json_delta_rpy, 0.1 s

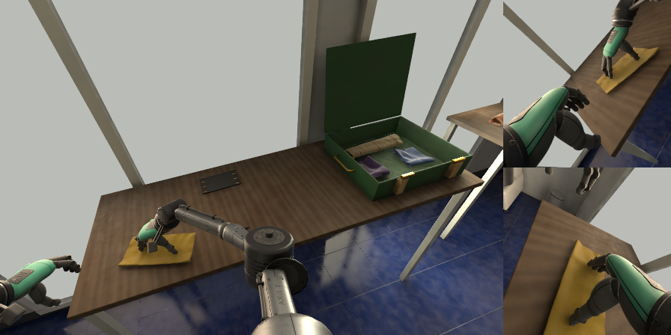R 579 14 14, 1 2 -100, 45 89 2, 96, tips 15 -12 123, 21 106 124, 4 106 125, -13 107 122, -28 104 102. L 489 227 99, 15 -7 -99, -89 42 -17, 65, tips 15 -7 124, 21 -87 125, 4 -87 126, -13 -87 122, -28 -89 109. Base. Camera 54 -214 700, 75 -18 -63, -29 -95 -8

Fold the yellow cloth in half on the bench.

{"right": {"position": {"x": -1.1, "y": -2.1, "z": -0.1}, "rotation": {"roll": 0.0, "pitch": 0.0, "yaw": -2.2}}}
